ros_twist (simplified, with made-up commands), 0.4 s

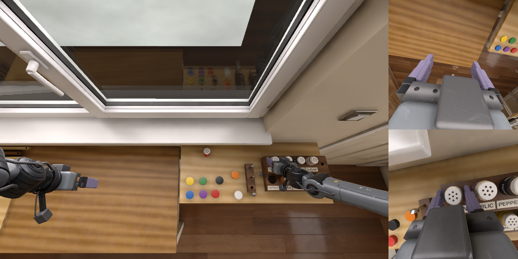R 389 -416 97, 51 1 -86, 1 -100 0, 52. L 254 388 386, 0 0 -100, 0 -100 0, 94. Base. Head 0 69. Camera 216 0 987, 36 0 -93, 0 -100 0

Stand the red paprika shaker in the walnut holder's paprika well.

right_twist: {linear: {x: 0.008, y: 0.127, z: 0.138}, angular: {x: -0.01, y: 0.05, z: -0.01}}
right_gripper: {position: 0.057}
left_twist: {linear: {x: 0.000, y: 0.000, z: 0.000}, angular: {x: 0.00, y: 0.00, z: 0.00}}
left_gripper: {position: 0.094}
cmd_vel: {linear: {x: 0.000, y: 0.000}, angular: {z: 0.000}}
head: {pan: 0.00, tilt: 0.00}
